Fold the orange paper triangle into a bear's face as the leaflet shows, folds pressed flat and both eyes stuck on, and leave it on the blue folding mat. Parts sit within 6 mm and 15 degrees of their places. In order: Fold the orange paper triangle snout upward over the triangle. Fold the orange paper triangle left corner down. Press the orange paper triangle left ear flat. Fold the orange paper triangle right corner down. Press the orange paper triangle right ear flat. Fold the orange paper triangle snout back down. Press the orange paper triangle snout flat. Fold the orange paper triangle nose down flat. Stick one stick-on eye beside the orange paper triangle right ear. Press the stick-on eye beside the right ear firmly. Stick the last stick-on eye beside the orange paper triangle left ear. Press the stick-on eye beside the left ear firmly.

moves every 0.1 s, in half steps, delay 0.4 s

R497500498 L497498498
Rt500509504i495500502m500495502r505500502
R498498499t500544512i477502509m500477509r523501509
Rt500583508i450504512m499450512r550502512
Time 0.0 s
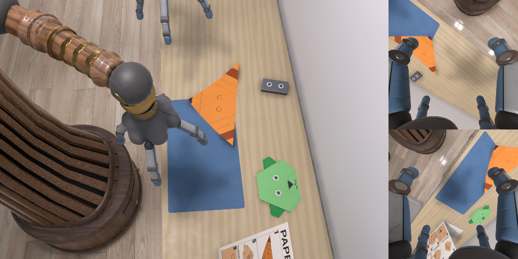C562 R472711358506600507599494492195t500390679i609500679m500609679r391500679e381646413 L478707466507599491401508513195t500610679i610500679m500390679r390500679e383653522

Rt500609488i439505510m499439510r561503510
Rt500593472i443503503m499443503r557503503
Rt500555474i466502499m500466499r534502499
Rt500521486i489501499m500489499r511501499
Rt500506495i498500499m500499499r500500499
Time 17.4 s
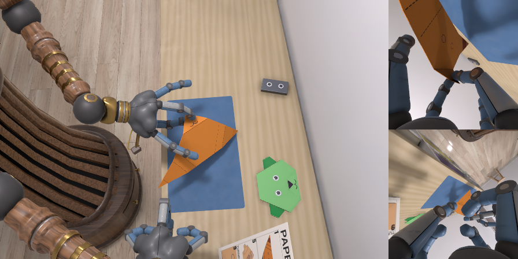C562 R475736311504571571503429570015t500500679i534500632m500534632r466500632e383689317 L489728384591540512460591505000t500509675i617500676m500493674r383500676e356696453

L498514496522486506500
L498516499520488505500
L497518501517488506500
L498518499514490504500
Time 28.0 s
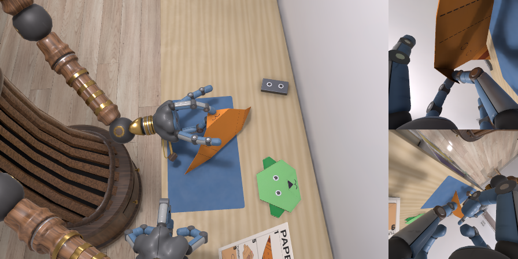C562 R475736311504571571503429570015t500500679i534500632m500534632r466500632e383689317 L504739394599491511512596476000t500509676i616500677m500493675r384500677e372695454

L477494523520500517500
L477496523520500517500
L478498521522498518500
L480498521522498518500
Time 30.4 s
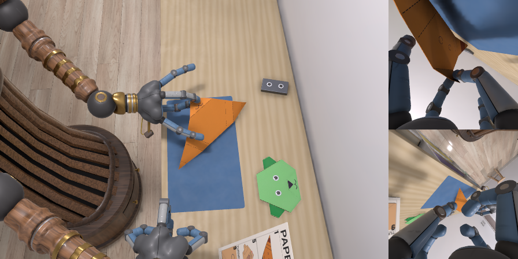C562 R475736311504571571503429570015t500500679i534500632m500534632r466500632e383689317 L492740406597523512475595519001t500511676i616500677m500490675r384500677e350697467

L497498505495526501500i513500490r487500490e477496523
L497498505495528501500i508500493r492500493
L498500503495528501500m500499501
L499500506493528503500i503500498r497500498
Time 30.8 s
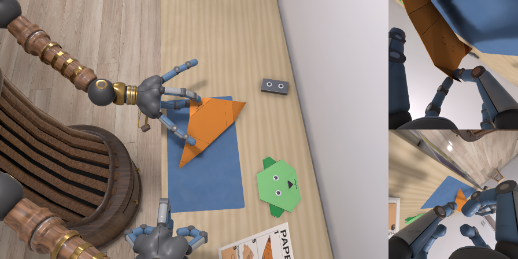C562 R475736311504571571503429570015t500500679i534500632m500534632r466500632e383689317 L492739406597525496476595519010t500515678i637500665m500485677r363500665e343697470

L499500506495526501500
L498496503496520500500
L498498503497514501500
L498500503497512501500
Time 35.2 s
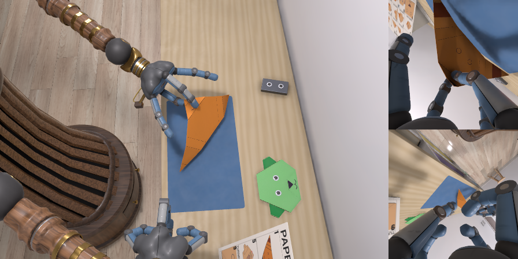C562 R475736311504570571503429570015t500500679i534500632m500534632r466500632e384689317 L491736400581529449476596515000t500507678i619500676m500492679r381500676e353693499

L489494465502462508500
L491488462500458507500
L491486462502458508500
L491486464502462508500
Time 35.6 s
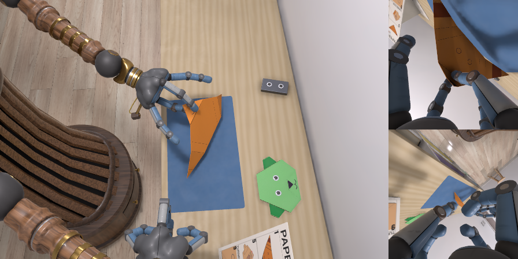C562 R475736311504571571503429571015t500500679i534500632m500534632r466500632e384689317 L490735395588532465470595511000t500507678i615500677m500492679r384500677e349696486

L491490469502466508500
L488504481502478508500
L483522494500492507500
L471532501499498513500
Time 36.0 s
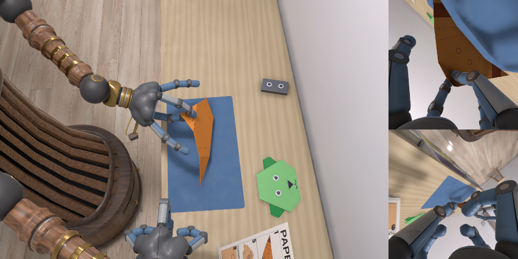C562 R475736311504571571503429570015t500500679i534500632m500534632r466500632e384689317 L489732388593537493463593502000t500507678i615500677m500492679r384500677e354697471

L460534501499500521500
L449530499502504527500
L442526500506508532500
L441520497519512535500
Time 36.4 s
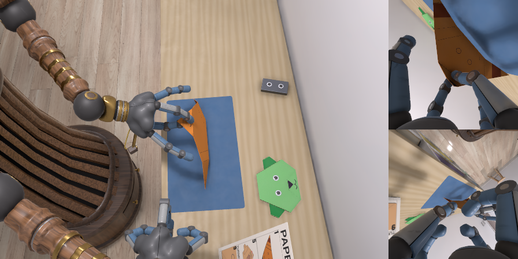C562 R475736311504571571503429570015t500500679i534500632m500534632r466500632e383689317 L485736385590544503456590498000t500507678i615500677m500492679r384500677e357697466

L444518496535518535500
L450514493546520533500
L457510490554516531500
L470504491550510521500
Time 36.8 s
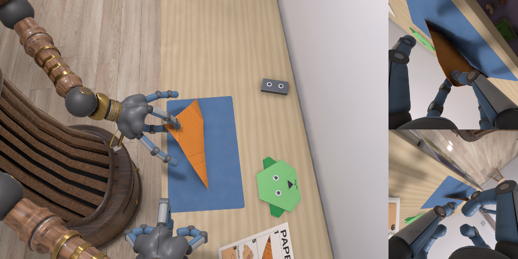C562 R475736311504571571503429570015t500500679i534500632m500534632r466500632e384689317 L472743385578563502437577507000t500507678i615500677m500492679r384500677e355697468

L484498492536508510500
L494498499517502506500
L496500502498496503500
L499504506477488500500
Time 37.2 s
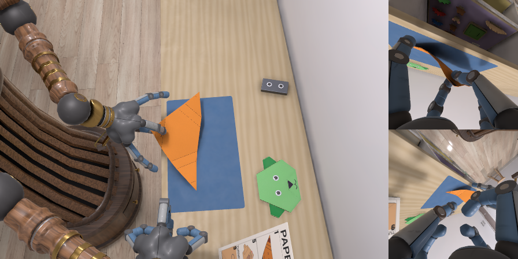C562 R475736311504571571503429570015t500500679i534500632m500534632r466500632e384689317 L463746384565574519426554540000t500507678i615500677m500492679r384500677e360697458

L500508507459478498500
L499510509445472497500
L499512509437468497500
L497504510432466496500
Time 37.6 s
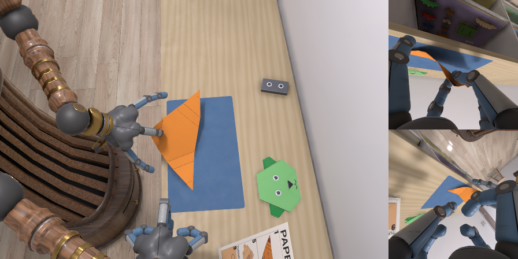C562 R475736311504571571503429570015t500500679i534500632m500534632r466500632e383689317 L462747384562575521424553538000t500507678i615500677m500492679r384500677e361697457

L495492511432466496500
L497488510437470497500
L498490508445474497500
L497492505460482497500
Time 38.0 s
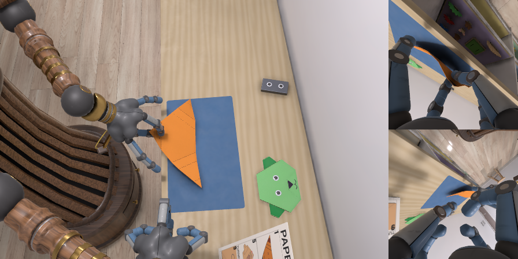C562 R475736311504571571503429570015t500500679i534500632m500534632r466500632e383689317 L462749385561579500421561491000t500507678i615500677m500492679r384500677e355697468

L498494503476490497500
hold
L497500501504502500500
L498504499523512500500
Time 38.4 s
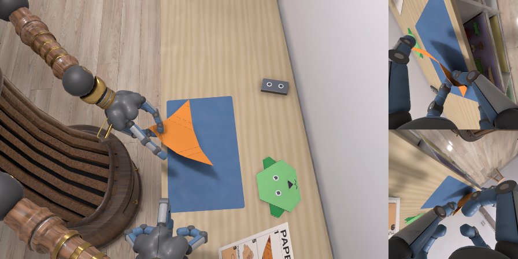C562 R475736311504571571503429570015t500500679i534500632m500534632r466500632e384689317 L462747385565574481428551452000t500507678i615500677m500492679r384500677e348697478

L499510497541522502500
L498518496550526498500
L494526494554524493500
L490526497543518491500
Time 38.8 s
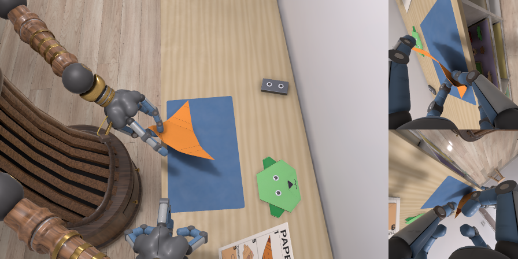C562 R475736311504571571503429570015t500500679i534500632m500534632r466500632e384689317 L462747385565574482427553456000t500507678i615500677m500492679r384500677e349697477

L491520499527512491500t500489494m500516491
L493512500513506494500t500495497m500507496
Lt500501500m500499500
hold
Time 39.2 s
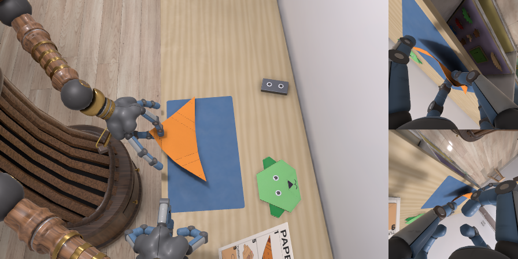C562 R475736311504571571503429570015t500500679i534500632m500534632r466500632e384689317 L461753384566575499425566491000t500507678i615500677m500492679r384500677e353697470

Lt500502500m500499500
Lt500502499m500498499
Lt500504499m500496499
Lt500509500i514500493m500490500r485500492
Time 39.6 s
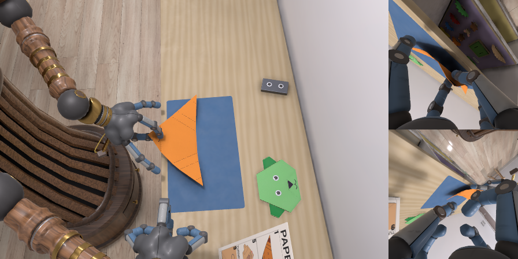C562 R475736311504571571503429570015t500500679i534500632m500534632r466500632e384689317 L461754384568573502427568497000t500509679i615500677m500490679r384500677e354697469

Lt500509501i517500491r480500489
Li517500490r478500486
Li516500489r484500489
Li513500490r489500491
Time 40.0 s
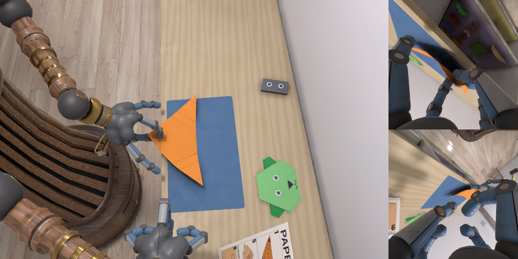C562 R475736311504571571503429570015t500500679i534500632m500534632r466500632e384689317 L461754384568573501427568497007t500513678i617500676m500487678r382500676e354697469

L499500502i510500492r493500494
L499510502i507500495
L500522500r497500498
L496532500
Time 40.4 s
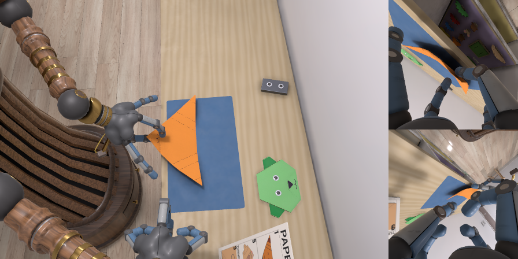C562 R475736311504571571503429570015t500500679i534500632m500534632r466500632e384689317 L461754384568573501427568497020t500520679i639500663m500480679r358500661e354697469

L493538500
L492538502
L491534504
L482520515
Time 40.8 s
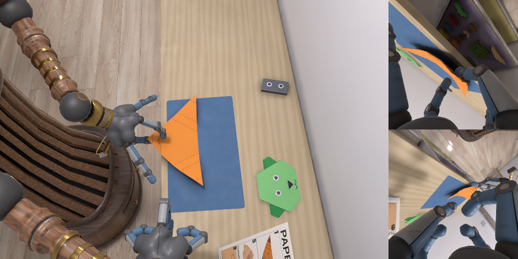C562 R475736311504571571503429570015t500500679i534500632m500534632r466500632e384689317 L461759384568573502427568497020t500520679i646500658m500480679r353500657e354697469

L469502532e484498537
L460490543e479496550
L460486546t500499500m500501500e476496551
L472468542500506500500t500495500m500505500
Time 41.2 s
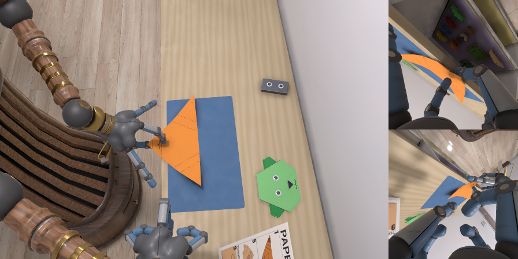C562 R475736311504571571503429570015t500500679i534500632m500534632r466500632e384689317 L459766385568573502427568497020t500520679i646500658m500480679r354500657e353697470

R499498502 L485442536500514500500
R511508513502506501500 L496434530499534502500t500494500m500506500
R525520532503516499500 L502438524498554503500t500494500m500506500
R534528544504524498500 L515458509496562500500t500495500m500506500e493484569
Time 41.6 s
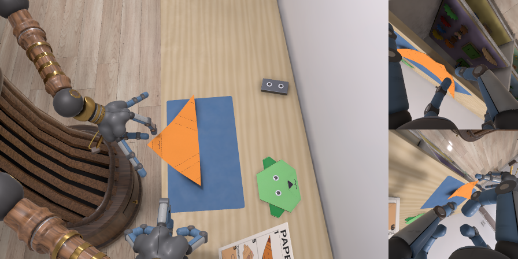C562 R475736311504571571503429570015t500500679i534500632m500534632r466500632e384689317 L451762394568574500426568499018t500518679i646500658m500481679r354500657e348696482

R538532549507526497500 L534484486493562496500t500494499m500506499e521490543
R541534548508528498500 L545500471492560493500t500495499m500507499
R540532543507526497500 L548508468492556490500t500496498m500506497r501500501
R534530540507524497500 L545510469491552488500t500493496i497500503m500511493r504500503
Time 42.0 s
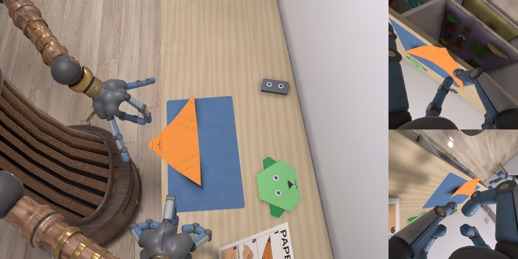C562 R480740316511569572510428568015t500500679i534500632m500534632r466500632e383690320 L451750398562574475429567524004t500511679i646500658m500488680r354500657e343693497

R531526538507520497500 L542510469491546488500t500494497i492500507m500508495r510500508
R527524537507518497500 L541508471491540488500t500496499i491500507m500505498r508500507e560500497
R523520531504514498500 L538508472493532489500i494500505m500505498r508500506e550504484
R521516527501508498500 L533508473495520492500t500498498m500505497r506500504e524510456
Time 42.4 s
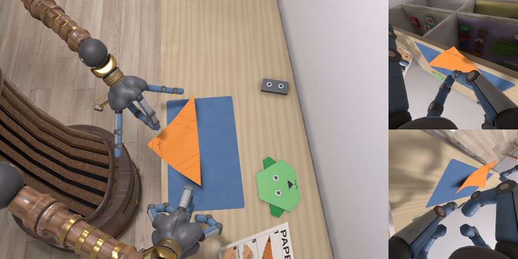C562 R490747326526565572522424561015t500500679i534500632m500534632r466500632e380692325 L461751390550569447450572547000t500508678i645500658m500492679r355500659e352693500

R515510518501506498500 L524506480495508497500t500497498i498500502r502500501e506512452
R504504509 L509502489i500500499r503500501
L499500497i501500499r502500501
Lt500497498i501500499
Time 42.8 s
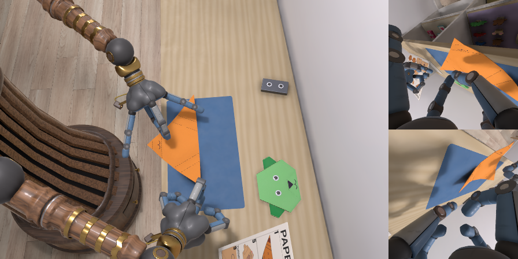C562 R496752333533562571526422556015t500500679i534500632m500534632r466500632e380693328 L470752383540563433468578554000t500507679i638500665m500491679r366500667e361694496

Li496500503
R499498502 Lt500498499i491500506m500502499r504500503
Lt500491496i471499516m500497502r523499513
Lt500477489i444497523m500488506r552498522
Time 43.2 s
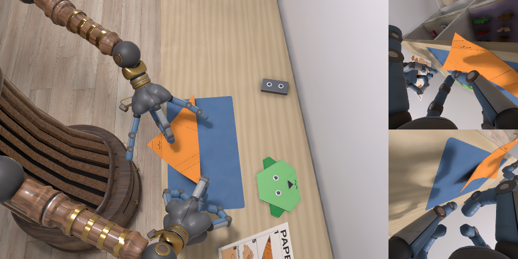C562 R497753334534562571527421555015t500500679i534500632m500534632r466500632e380693328 L471753382540562432468579553000t500507679i637500665m500491679r368500668e361694493

Lt500471485i420495520m499481509r579497520
Lt500472483i427496510m499486506r574497511
Lr550498502
Lt500491493m500498500
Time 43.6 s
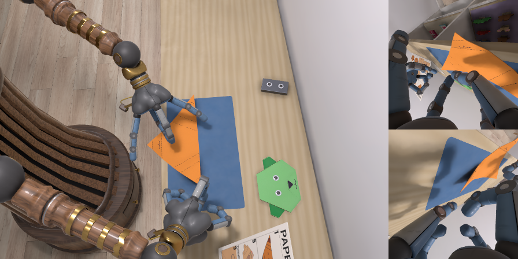C562 R497753334534562571527421555015t500500679i534500632m500534632r466500632e380693328 L471753382540562432468579553000t500501677i611499680m500486682r388499680e361694492

Lt500498498i486500498m500497500r515500497
Lt500501501i487501491m501502493r513501491
Lt500512508i489503473m501504475r511502473
Lt500518512i497504453m501501454r502503453
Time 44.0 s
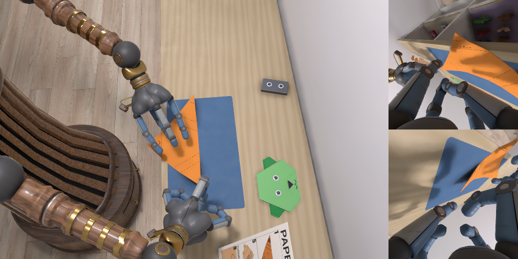C562 R497753334534562571527421555015t500500679i534500632m500534632r466500632e380693328 L471753382540562432468579553000t500476663i541495691m499470688r460496691e361694493

Lt500516511i509504452m501494451r490503452
Lt500512509i512502469m500501461
Lt500510506m500494489
Lt500509505i504500496m500496496r496500496
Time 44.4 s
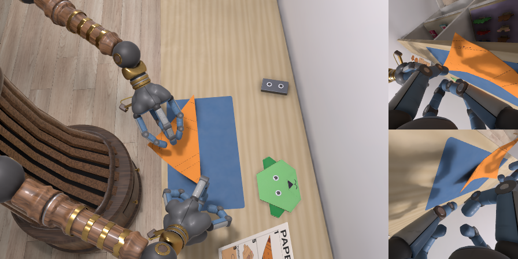C562 R497753334534562571527421555015t500500679i534500632m500534632r466500632e380693328 L471753382540562432468579553000t500480665i522498664m500468671r479498664e361694493

Lt500507504
R500506504 L499506502
R501524510500498500500 L502524501t500500501m500500499
R503538514 L503538499501498498500
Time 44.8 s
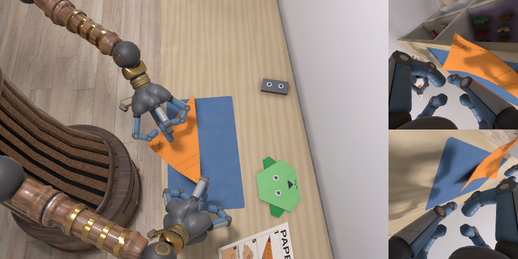C562 R497753334534562571527421555015t500500679i534500632m500534632r466500632e380693328 L471753382540562432468579553012t500498677i534500633m500467635r466500633e361694493

R504542512500498500500 L504542500t500499500
R501536514 L502538501e496504472
R493526519498498499500 L499532502e493504473
R485516524 L499522502500498500500e496504479
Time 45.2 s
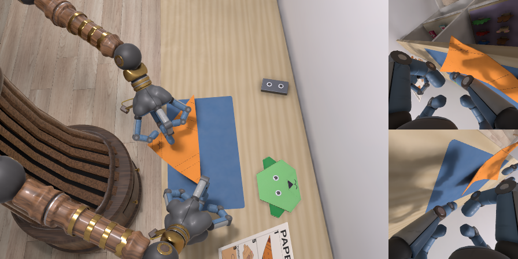C562 R498758336533561571526421555015t500500679i534500632m500534632r466500632e381693328 L472758382540562432468579553016t500501679i534500632m500465632r466500632e362695491

R482506529 L497512501
R480498532
R480492532
R478484536 L499500502t500502501
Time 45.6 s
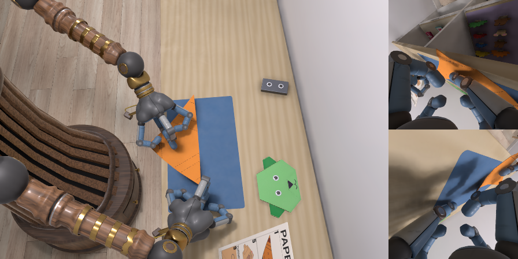C562 R497765339532561572525421556015t500500679i534500632m500534632r466500632e382692328 L473765381541562433468579553015t500500679i534500632m500466632r466500632e361696486

R474470538
R473460540
R472458539 Lt500503502
R471462541 Lt500504502
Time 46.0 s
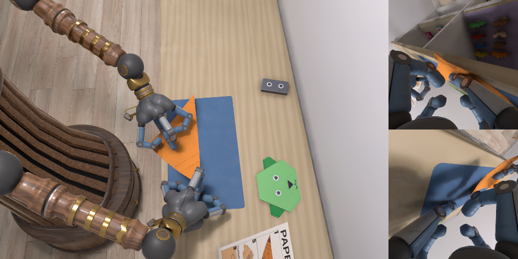C562 R493764347533562572526421556015t500500679i534500632m500534632r466500632e376695334 L473766381541562433468579553013t500498678i534500632m500466632r466500632e361696486

R471470541
R473480540
R472492539 Lt500504502
R470506533
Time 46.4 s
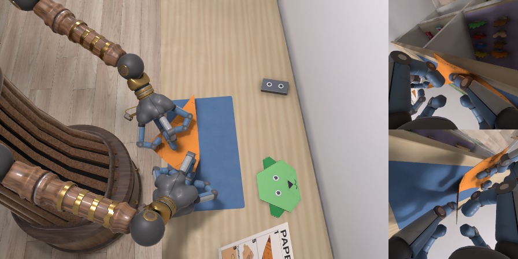C562 R487755355533562571526422557015t500500679i534500632m500534632r466500632e367697342 L473766381541562433468579553013t500498678i534500632m500466632r466500632e361696486

R475522522 Lt500505503
R479534508
R478540498
R478534494
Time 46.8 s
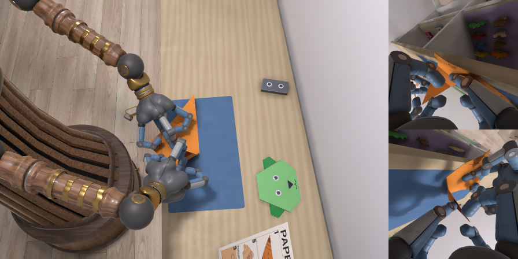C562 R480753363533562571526422556015t500500679i534500632m500534632r466500632e360697348 L473766381541562433468579553014t500499678i534500632m500466632r466500632e361696486

R482522499 Lt500506503
R484512504
R485510505
R487512502
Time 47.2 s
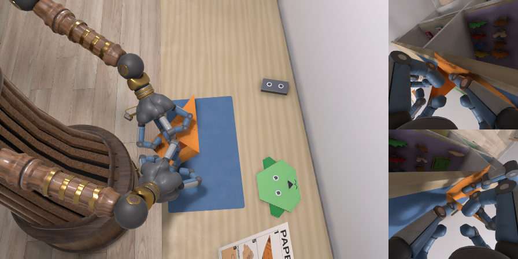C562 R476761364533561572525421556014t500500679i534500632m500534632r466500632e357697350 L473766381541562433468579553014t500499678i534500632m500466632r466500632e361696486

R492514498
R497512498t500499501 Lt500506503
hold
L497494501
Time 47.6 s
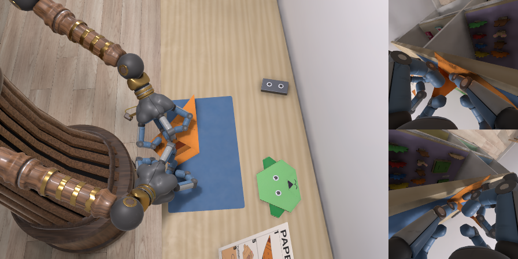C562 R473764364533562572525421556014t500501678i534500632m500534632r466500632e355697351 L473766381541561433468579552014t500499678i534500632m500466632r466500632e361696486

L497480501t500507503
L504470498
L515474490t500499499
Rt500496501 L524482484t500495498
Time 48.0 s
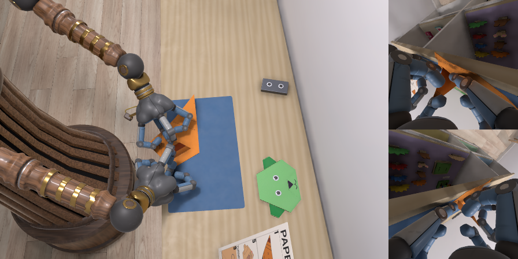C562 R473766364533562572525421556012t500503678i534500632m500534632r466500632e356697351 L473765381541562433468579552016t500501679i534500632m500466632r466500632e361696486

L527492483t500495498
Rt500495502 L525498485
L522500487
Rt500496502 L519502488
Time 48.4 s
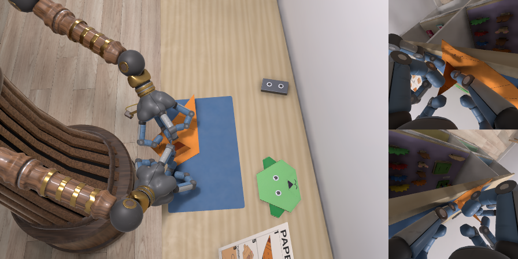C562 R473766364533562572525421556012t500502678i534500632m500534632r466500632e356697351 L476760380541562433468579553018t500504680i534500632m500466632r466500632e361696482

L515506490
Rt500496502 L510510492
Rt500497502 L506510494
L502506497
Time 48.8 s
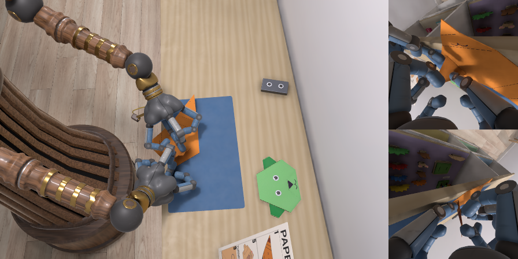C562 R473766364533562572525421556013t500502677i534500632m500534632r466500632e356697351 L481761376541562433468579552015t500501679i534500632m500466632r466500632e362697472

L499496497
R499494502t500496503 L497492501
R499480502t500495503
R498470499t500495503 L497498501
